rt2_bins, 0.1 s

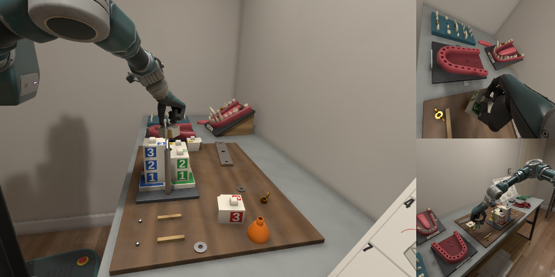R 517 -37 924, 0 0 -100, 78 62 0, 4, tips 18 33 106, 19 59 108, 7 44 67, -10 40 59, -21 40 54. Camera 378 -785 1151, 34 88 -34, 94 -35 5

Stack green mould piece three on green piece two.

0 127 123 145 128 128 115 255 128 128 128 128 128 128 128 128 127 128 129 127 128 129 127
